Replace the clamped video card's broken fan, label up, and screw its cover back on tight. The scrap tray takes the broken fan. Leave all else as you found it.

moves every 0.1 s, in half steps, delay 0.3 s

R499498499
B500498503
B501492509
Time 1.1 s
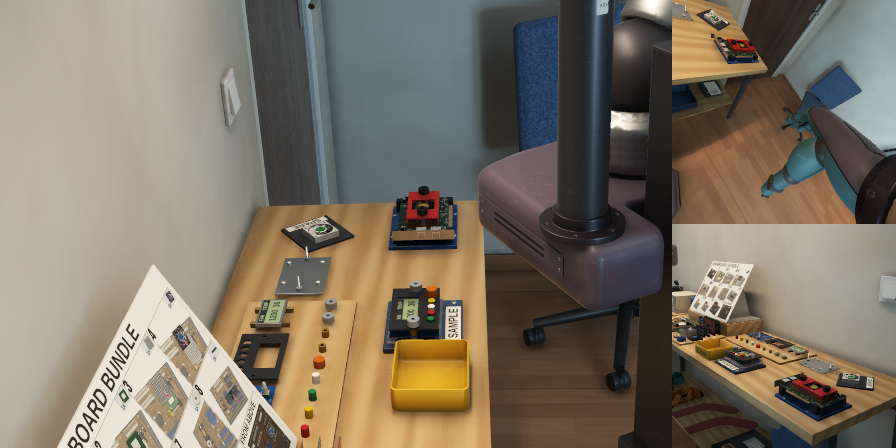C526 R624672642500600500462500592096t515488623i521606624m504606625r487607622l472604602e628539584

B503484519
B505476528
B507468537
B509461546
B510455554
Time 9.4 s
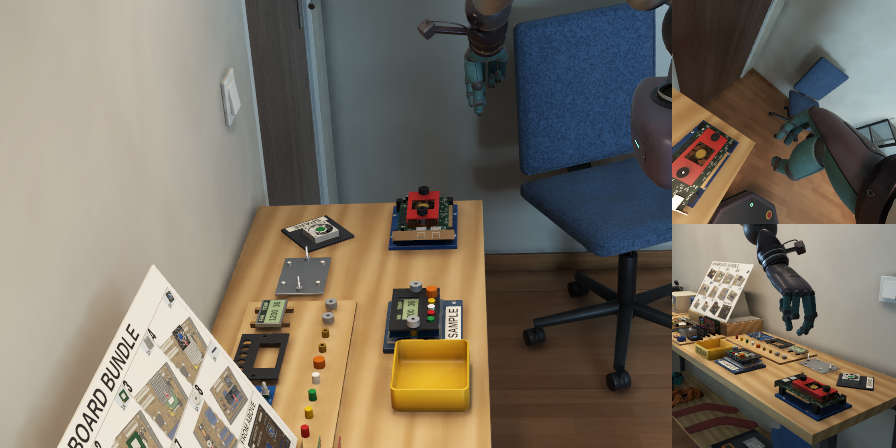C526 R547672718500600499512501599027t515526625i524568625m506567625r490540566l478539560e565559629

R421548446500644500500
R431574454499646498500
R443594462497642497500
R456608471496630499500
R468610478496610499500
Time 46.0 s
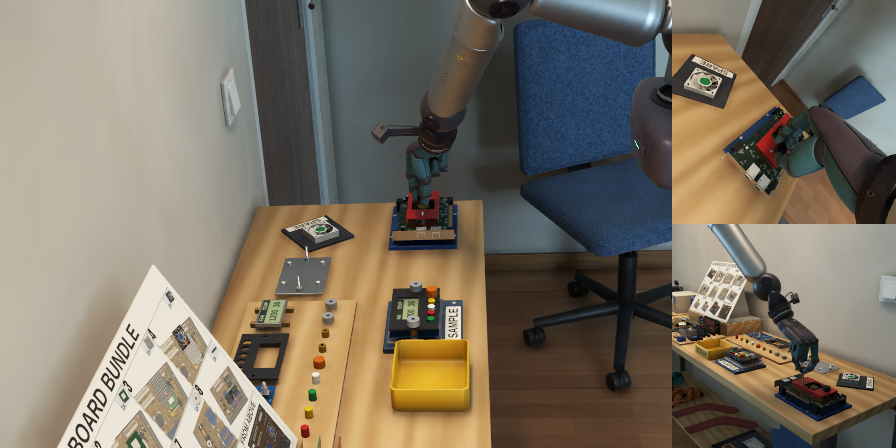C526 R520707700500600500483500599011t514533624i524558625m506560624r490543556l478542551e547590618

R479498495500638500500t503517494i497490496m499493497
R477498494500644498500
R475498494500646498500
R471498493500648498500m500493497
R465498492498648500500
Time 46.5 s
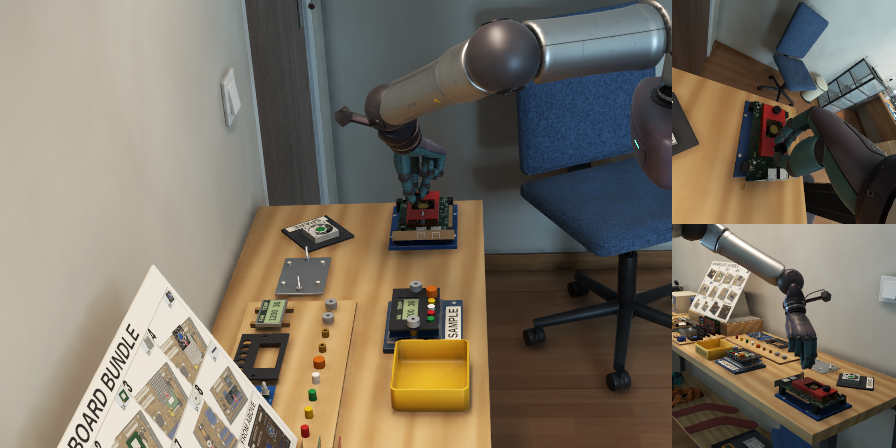C526 R517705699499600499558501582010t514534624i524558625m506560624r490543556l478542551e546613606

R459498490498648500500
R455498489496648499500
R453496489496648501500
R451496490496648501500
R451494490498648501500
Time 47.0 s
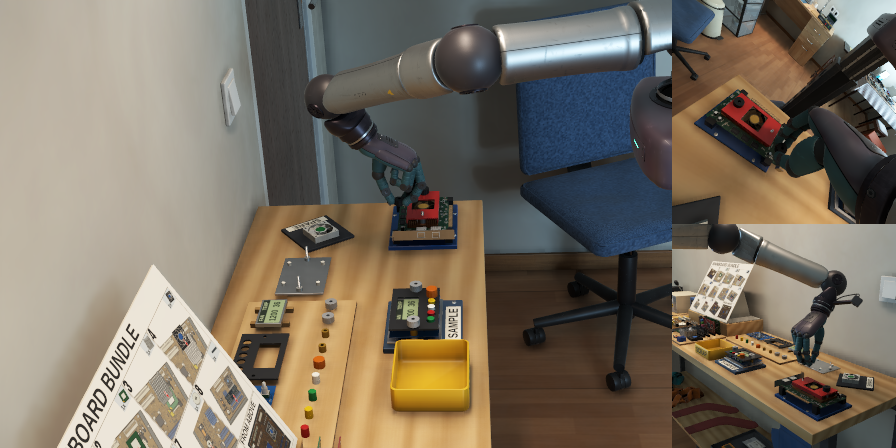C526 R509706697500600502599501490010t514534624i523558625m506560624r490543556l478542551e538622633

R453496491498648501500
R457496490497648503500
R461496492499648504500
R465496493499650504500
R468498494499650504500
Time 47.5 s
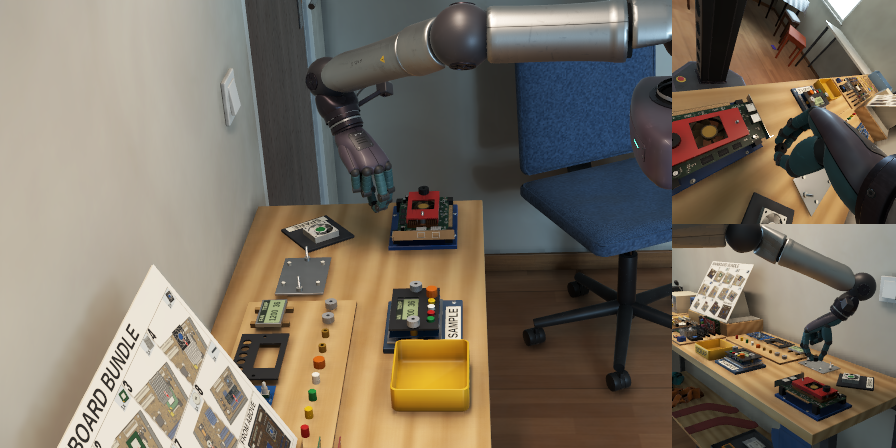C526 R499706694501600501540501408010t514534624i523558625m506560624r490543556l478542551e538621657

R475504494499648504500
R483520496500638502500
R488540497500624500500
R494564501502594500500
R498580501502564500500
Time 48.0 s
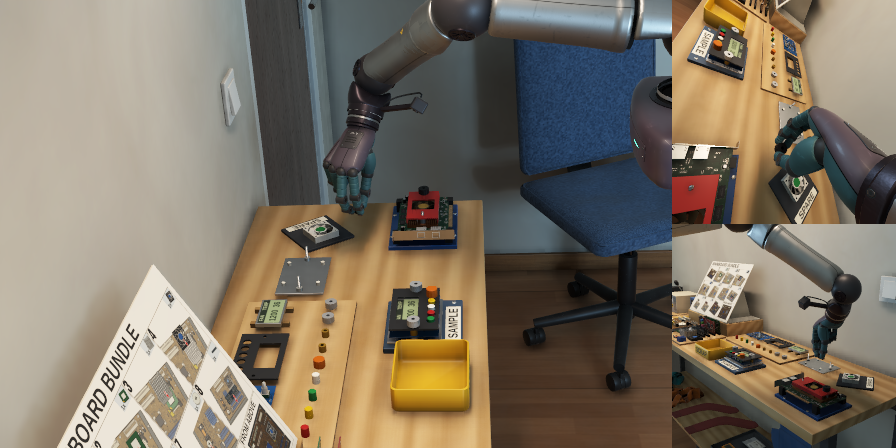C526 R492706692500600500440500420010t514534624i523558625m506560624r490543556l478542551e538608653

R501578502502536500500e493542494
R502566500e494544501
R502546500e495538503
R502530500t503513496i498490497m500494498
Rt501506498i499496498m500498499
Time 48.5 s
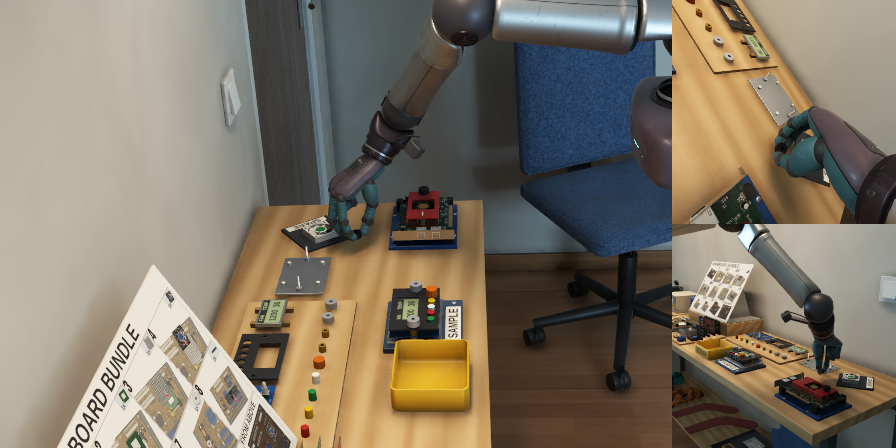C526 R490720692501600499407500463010t514534624i523558625m506560624r490543556l478542551e538608646

Rt500499500i500501500m500501500
Rt500497500i500503500m500503500
Rt500496500i500504500m500505500
Rt500494500i500508500m500507500r500500503l501498502
Ri500506500m500504501r500499504l500499503
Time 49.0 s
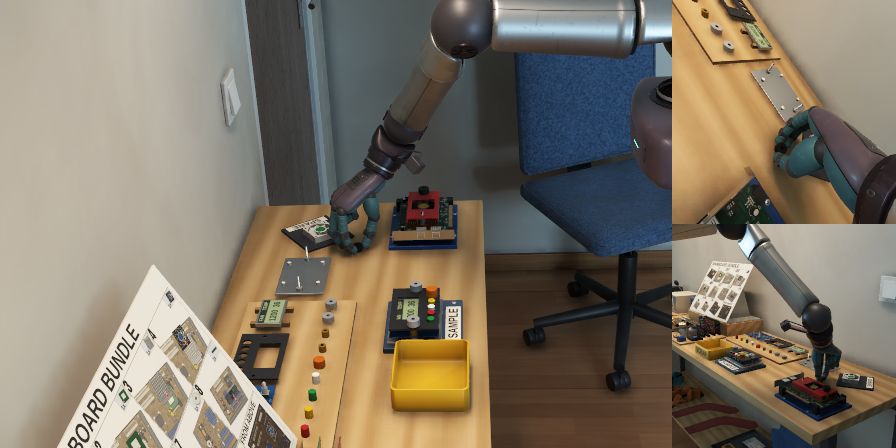C526 R490725692500600500407500464013t514532624i523560625m506561625r490543556l478542551e538613646

Rr500498507l501498505
Rt501499501l500500504
R502494500m501500500r500501503l500500502
R502484500r500500502l500500502
R502466500500502500500r500500502
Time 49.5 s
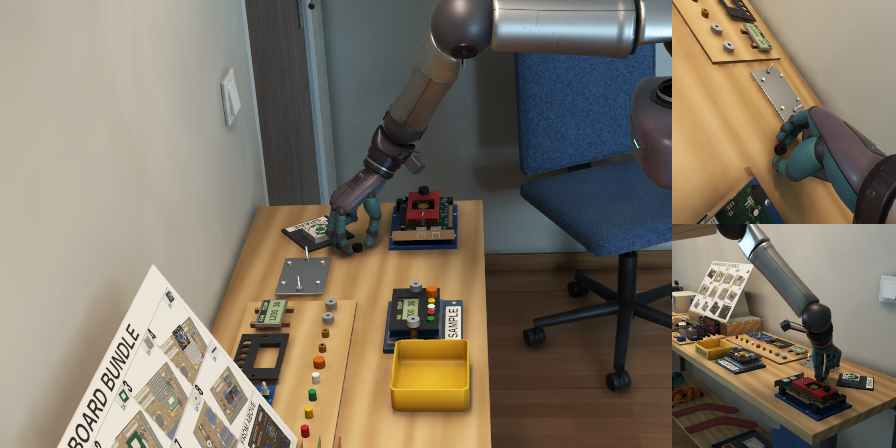C526 R490725692500600500407500464026t514526624i523567625m506567625r490541562l478540555e538613646

R504442501500504500500
R505422503500516500500m500501500l501500501
R507412506500536500500r500499501
R512420511500562500500
R517442514500592500500l500499501e523434431
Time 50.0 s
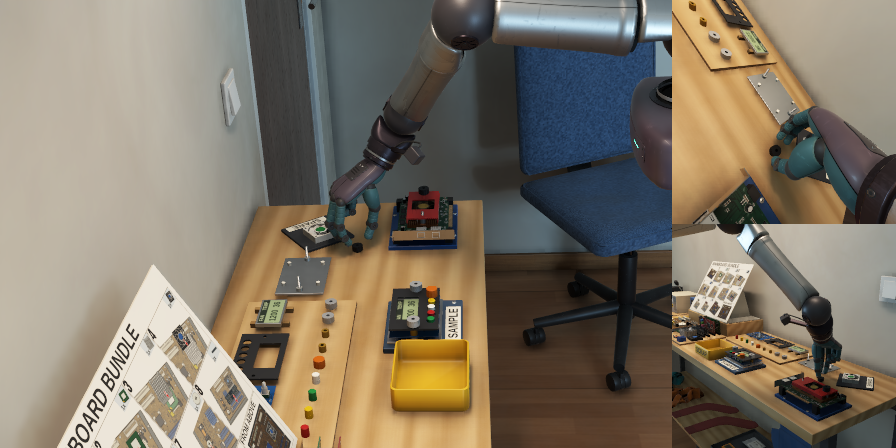C526 R490719692500600500406500466026t515526625i523567625m507567625r490541565l478540558e538609645

R524464520500616500500e524446426
R531482526500632500500e525454432
R536492531500640500500
R542498537502644500500
R547498542502644500500
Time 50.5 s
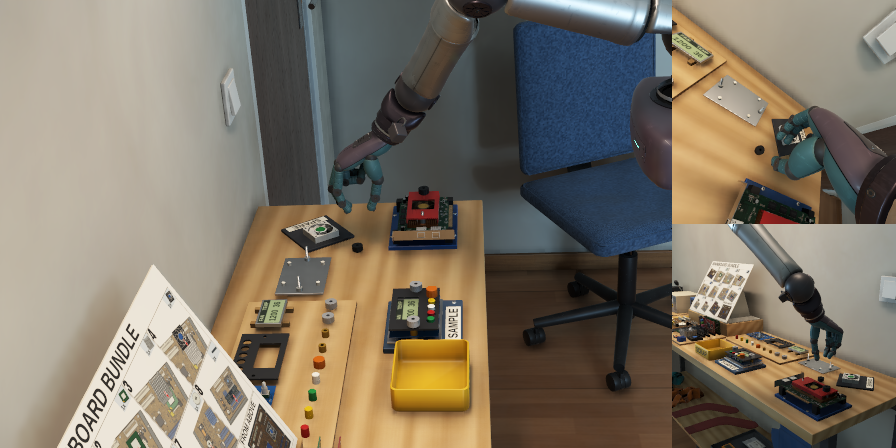C526 R493706695500600500402500522027t515526625i523567625m507568625r490540566l478539559e542594635

R554498548502644499500
R558498551500644498500
R561500552499644498500e494504583
R561500552499644498500e489524580
R561502552499644498500e485540581
